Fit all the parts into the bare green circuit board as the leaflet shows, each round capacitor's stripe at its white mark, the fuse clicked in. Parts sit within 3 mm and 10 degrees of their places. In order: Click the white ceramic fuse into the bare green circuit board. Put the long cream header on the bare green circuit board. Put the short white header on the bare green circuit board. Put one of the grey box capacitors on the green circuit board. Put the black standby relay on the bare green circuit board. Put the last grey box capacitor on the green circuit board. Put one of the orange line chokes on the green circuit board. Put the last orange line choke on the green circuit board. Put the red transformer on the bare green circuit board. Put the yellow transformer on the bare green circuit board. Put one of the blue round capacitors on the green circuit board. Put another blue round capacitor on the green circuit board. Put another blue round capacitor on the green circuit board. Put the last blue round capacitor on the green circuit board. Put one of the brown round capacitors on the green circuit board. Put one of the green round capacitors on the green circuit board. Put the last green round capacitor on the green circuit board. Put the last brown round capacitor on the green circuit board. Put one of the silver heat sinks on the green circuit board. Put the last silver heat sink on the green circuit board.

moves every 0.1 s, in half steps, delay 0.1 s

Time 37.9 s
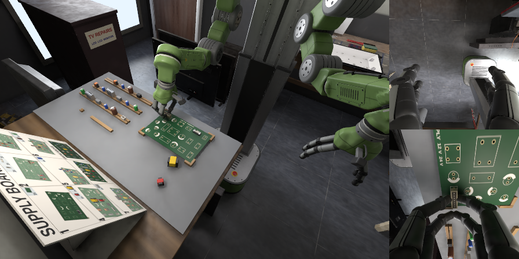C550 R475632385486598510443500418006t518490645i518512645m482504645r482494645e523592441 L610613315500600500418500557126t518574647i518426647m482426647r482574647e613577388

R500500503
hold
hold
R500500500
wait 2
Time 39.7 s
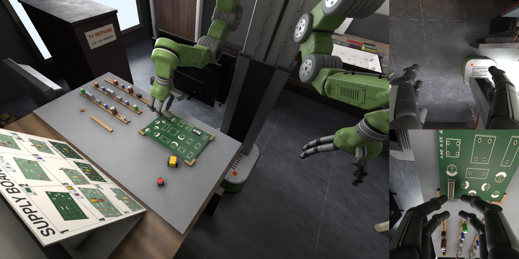C550 R471626384483598509454500411025t518480646i518521646m482518646r482482646e522589440 L610613315500600500418500557126t518574647i518426647m482426647r482574647e613577388

R441496488502440509500t500499500
R433496485501430513500r500499500
R430498485499426514500m500501500
R427498485498424513500
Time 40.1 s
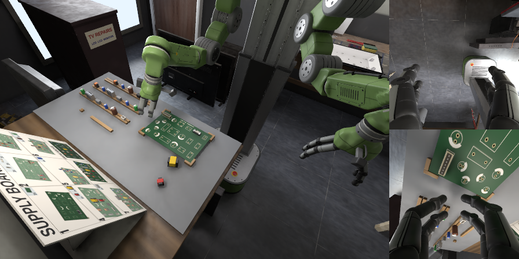C550 R458626380473596501498500400026t518479646i518521647m482521647r482479646e518590438 L610613315500600500418500557126t518574647i518426647m482426647r482574647e613577388

R429496486495422512500
R431496486494424514500
R436496488492428512500
R441498491492434509500
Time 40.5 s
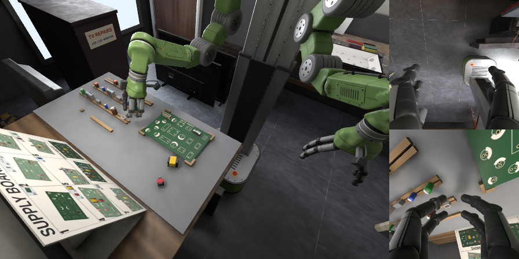C550 R443625376470594482551500414026t518479646i518521647m482521647r482479646e514591438 L610613315500600500418500557126t518574647i518426647m482426647r482574647e613577388

R451498493492444509500
R463498495493456507500
R476500497494472505500
R486504499497484503500
